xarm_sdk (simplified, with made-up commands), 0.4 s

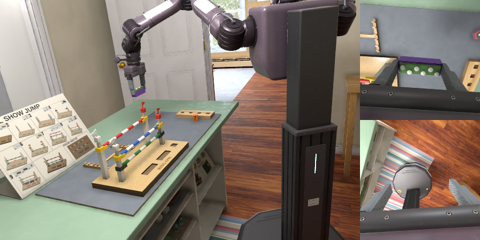R 420 -136 1099, 0 0 -100, 0 -100 0, 110. L 295 614 1050, 1 1 -100, 82 -57 0, 79. Base. Camera -1096 587 1379, 93 -10 -34, -15 -98 -11
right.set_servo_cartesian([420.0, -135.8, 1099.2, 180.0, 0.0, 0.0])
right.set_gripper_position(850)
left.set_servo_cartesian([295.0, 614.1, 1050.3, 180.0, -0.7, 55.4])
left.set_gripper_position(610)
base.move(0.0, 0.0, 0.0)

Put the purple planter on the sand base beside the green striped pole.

right.set_servo_cartesian([420.0, -135.9, 1099.3, 180.0, -0.1, 0.0])
left.set_servo_cartesian([182.2, 592.1, 1076.3, 180.2, -0.3, 55.5])
left.set_gripper_position(534)
